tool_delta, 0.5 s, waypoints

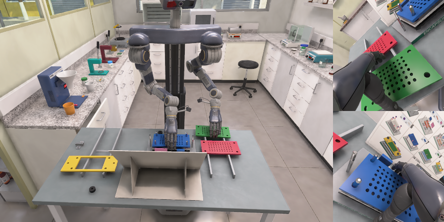R 30 793 948, 0 100 -3, -4 -3 -100, 96, tips 15 -24 117, 21 120 115, 4 117 118, -13 116 116, -27 109 99. L 277 813 1075, -1 100 -5, 13 5 99, 96, tips 15 26 115, 21 -119 116, 4 -118 118, -12 -118 115, -28 -115 95. Base. Camera 854, -1 52 85, 100 2 0

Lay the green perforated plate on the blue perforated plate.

R500500500500500500500t500503501i500494505m500497502r500499500l499503497 L499501516500500500500t500496503i500503502m501501501r500501501l500500500 B500500500
